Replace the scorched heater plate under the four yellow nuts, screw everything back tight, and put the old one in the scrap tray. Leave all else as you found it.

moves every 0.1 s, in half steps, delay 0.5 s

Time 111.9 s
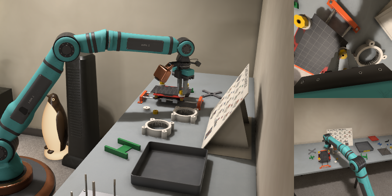C521 R543651672500600500562500422024

R497496500500364500500
R497496500500362500500
R497496500500362500500
R499496499499362499500
R499496499499362499500
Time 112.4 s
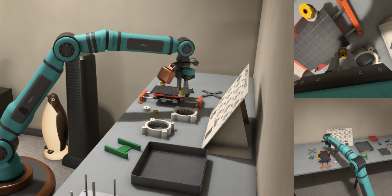C521 R543651672500600500583500445024

R499496499499362499500
R500496500500362500500
R500496500500362500500
R500496500500360500500
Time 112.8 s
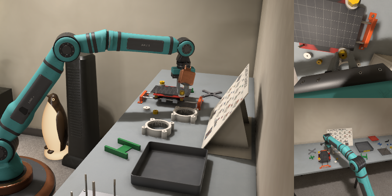C521 R543651672499600500597501522024

R500496500500360497500
R500496500501360499500
R500496500501362499500
R500496500501362499500
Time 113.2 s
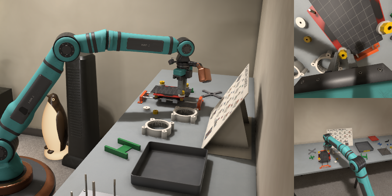C521 R543651672499600500551500586024

R500496500501362499500
R499496501501362499500
R499496501501362499500
R499496501500362500500
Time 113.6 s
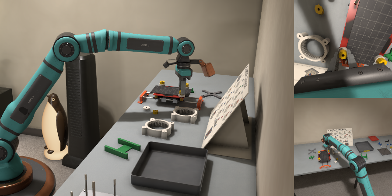C521 R543651672499600500471500596024

R499496501500362500500
R499496501500362500500
R499496501501362501500
R499496501501362501500
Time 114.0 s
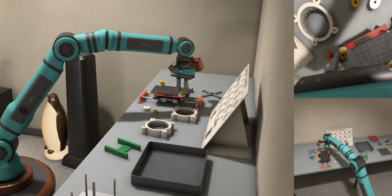C521 R543651671500600500410500544024

R499496501500362500500
R497496503500362500500
R497496503500382500500
R497496503500416500500
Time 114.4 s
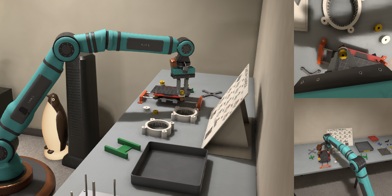C521 R543651671500600500406500465024

R496496502500454500500
R497496500500480500510
hold
hold
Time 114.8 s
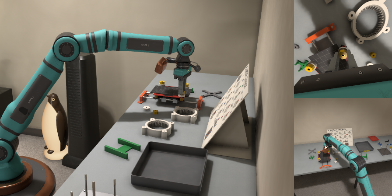C521 R543651672500600500461500408024

R499498501500530500500
R499498501500574500500
R499498501500614500500
R497498500500632500500
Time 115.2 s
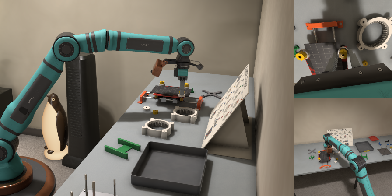C521 R543651672500600500489500401034

R497498500500638500500
R497498500501638499500
R497496500501638499500
R499496499501638499500
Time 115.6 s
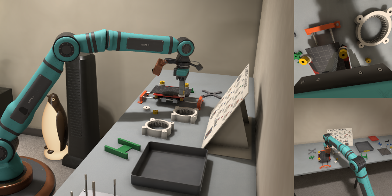C521 R543651672500600500467500406034

R499496499501638499500
R499498499500638500500
R497498500500638500500
R497498500500638500500
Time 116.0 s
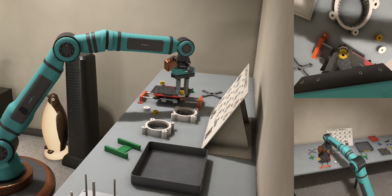C521 R543651672500600500409500459034

R499498501499638499500
R497498500499638499500
R499498501499638499500
R497496500500638497500
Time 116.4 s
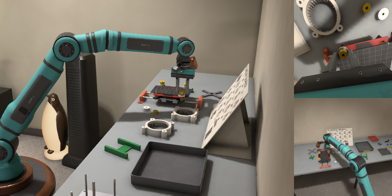C521 R543651672500600500408500538034

R497496500499638499500
R497496500500638500500
R499498501500638500500
R499498501500638500500
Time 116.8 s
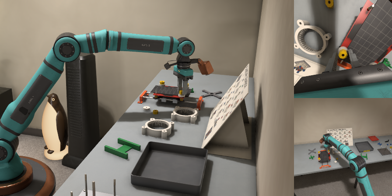C521 R543651672500600500465500594034

R497498500500638500500
R497496500500638500500
R497498500500638500500
R499498501499612501500
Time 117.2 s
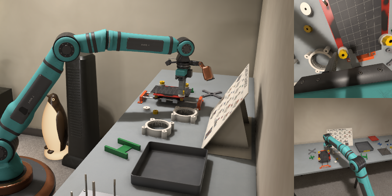C521 R543651672500600500544500590034

R499498501499570501500
R499498501499528501485
R497496500500506500500
R497496500
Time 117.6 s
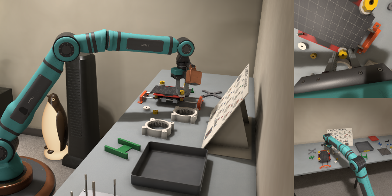C521 R543651672500600500596500529034

hold
hold
R497496500500500500494
hold
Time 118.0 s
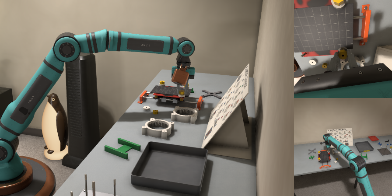C521 R543651672499600500599500488025

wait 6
R497494500500454500500
R497494500500408500500
R497494500500370500500
R497494500500362500500
R497494500500360500500
R497494500500360500500
R497494500500360500500
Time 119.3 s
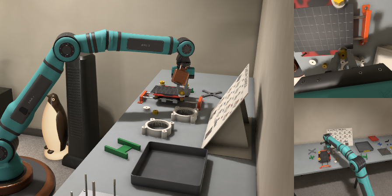C521 R543651672500600500600500493024

R499494501500360500500
R499494501500360500500
R499494501500360500500
R499494501501360499500
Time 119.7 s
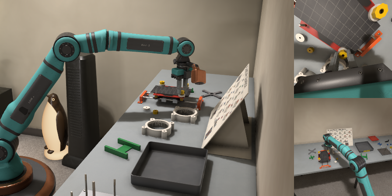C521 R543651672500600500576501565024

R499494501501360499500
R499494501500360500500
R499494501500360500500
R499494501500360500500
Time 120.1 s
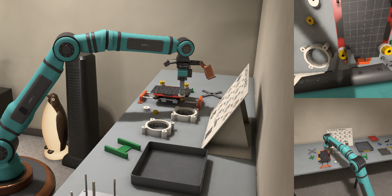C521 R543651672500600499503501600024

R499492501500360500500
R497492503501360501500
R497492503501360501500
R497492503500368500500
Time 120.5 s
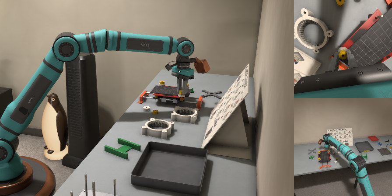C521 R543651671500600499429501570024

R497492503500398500500
R497496503500434500500
R499492501
R499488501500488500500
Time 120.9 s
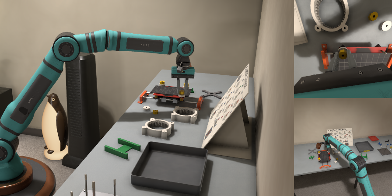C521 R543651671500600500400500495024

R499486499
R497490500
hold
hold
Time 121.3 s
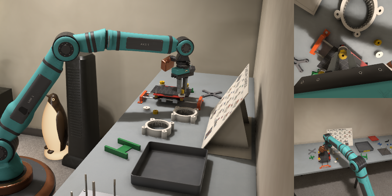C521 R543650672501600500424501435024

hold
hold
R499498499
hold
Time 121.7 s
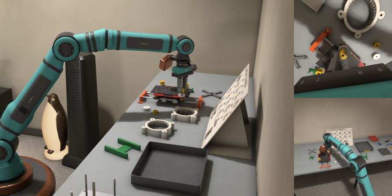C521 R543649672501600500427501431024

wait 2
R501490501500506500500
R510482501500514500500
R535478500500524500500
R566480498500532500500
R599488498500538500500
R616494497500540500500
R610498497500534500500
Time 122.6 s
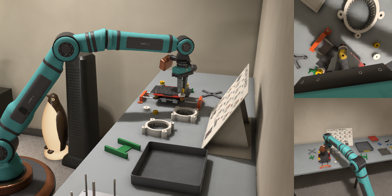C521 R543649672501600500427501432024

R592500497500528500500
R576498496500524500500
R568504497499524499500
R565528497499530499500
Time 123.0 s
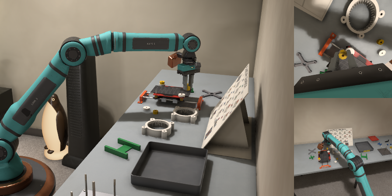C521 R552646672500600500417500445024

R556556497500534500500
R537574498500532500500
R515578498500524500500
R497576500499518499500
